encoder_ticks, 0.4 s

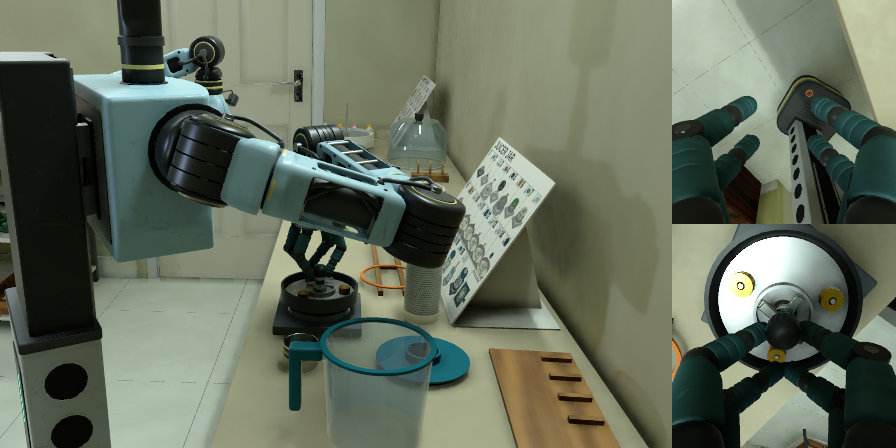R joints 70 31 -79 127 -104 98 91, 319 -38 91, 0 5 -100, -100 -4 0, 18, tips 18 -18 131, 19 17 130, -19 6 127, -19 -7 127. L joints 123 106 -98 134 -80 112 -31, 289 392 215, 0 0 -100, 47 -88 0, 42, tips 18 29 131, 19 -29 131, -19 -29 131, -19 29 131. Torso joints 676. Base. Camera -199 -992 521, 48 82 -31, 87 -50 2
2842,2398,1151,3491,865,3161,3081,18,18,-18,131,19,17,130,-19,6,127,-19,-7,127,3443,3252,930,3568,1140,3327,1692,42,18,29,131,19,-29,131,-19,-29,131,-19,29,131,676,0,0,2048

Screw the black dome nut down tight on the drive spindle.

2846,2400,1159,3496,877,3168,3089,3,18,-7,127,17,2,124,-19,3,126,-19,-4,126,3444,3253,931,3569,1141,3328,1692,43,18,29,131,19,-29,131,-19,-30,131,-19,29,131,675,0,0,2048
